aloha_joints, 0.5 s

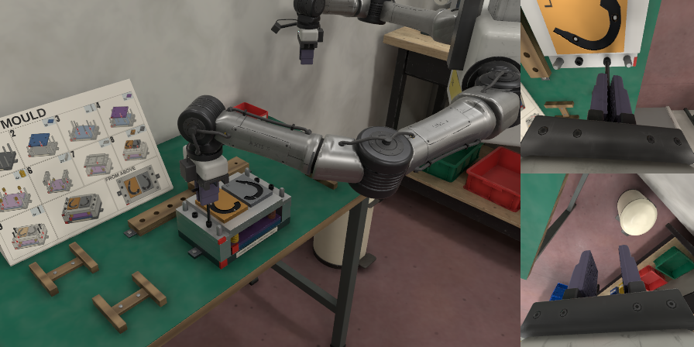R joints 86 44 -75 103 90 -102 43, 521 -217 187, 0 0 -100, 27 -96 0, 31. L joints 84 54 -72 60 80 -99 -130, 606 529 162, 0 1 -100, -71 70 0, 6. Torso joints 267. Base. Camera 321 1276 754, 19 -81 -56, -97 -23 1
[1.458, 0.948, -1.251, 1.046, 1.392, -1.731, -2.273, 0.06, 1.493, 0.769, -1.307, 1.802, 1.566, -1.787, 0.757, 0.33, 0.267, 0.000, 0.000, 0.000]

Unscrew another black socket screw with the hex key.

[1.471, 0.956, -1.286, 1.055, 1.414, -1.708, -2.657, 0.00, 1.494, 0.768, -1.307, 1.802, 1.566, -1.787, 0.758, 0.33, 0.267, 0.000, 0.000, 0.000]
